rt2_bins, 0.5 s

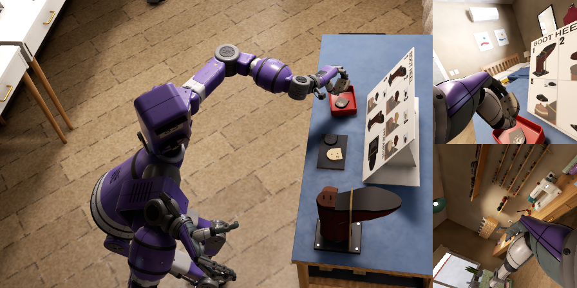R 379 -430 553, 100 0 7, 1 -99 -11, 96, tips 15 -12 123, 21 106 124, 4 106 125, -13 107 122. L 626 487 140, 45 25 -86, -41 -79 -45, 48, tips 16 -14 125, 24 -78 125, 6 -78 125, -10 -43 56. Base. Camera 627 -1033 1711, -22 60 -77, 98 13 -17

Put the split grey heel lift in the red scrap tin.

0 128 128 128 128 128 128 0 128 128 128 128 128 128 128 128 128 128 128 128 129 149 101 116 144 138 166 128 128 128 128 128 128 128 128 128 128 128 128 128 128 128
